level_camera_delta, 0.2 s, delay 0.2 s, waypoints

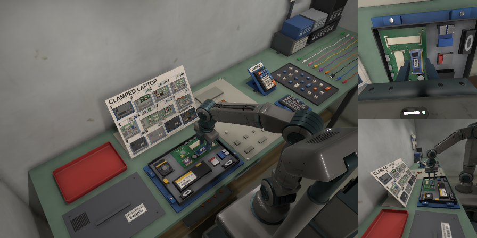R 101 923 699, 1 100 1, 61 0 -80, 35. Base. Camera 986, -1 73 68, 100 2 0

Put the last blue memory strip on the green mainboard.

R580482542500500500504 B500500500
